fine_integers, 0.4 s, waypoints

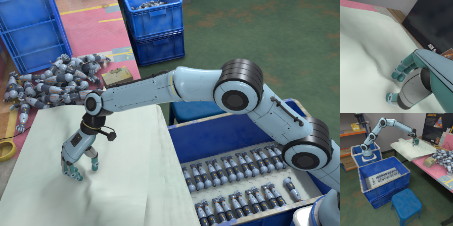R 595 779 798, 0 0 -100, -36 93 0, 39, tips 18 25 149, 25 80 149, 5 82 149, -15 81 145, -33 85 130. Camera -113 587 1654, 72 -12 -68, -24 -97 -8
59547,77863,79804,-5749,30864,53,3852,1810,2467,14856,2509,7982,14931,452,8216,14937,-1501,8054,14467,-3256,8492,13022

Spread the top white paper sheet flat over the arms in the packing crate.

59462,77855,79269,-5769,30905,102,2137,1795,3492,14790,2508,7182,14933,450,7349,14954,-1500,7253,14467,-3261,7742,13024
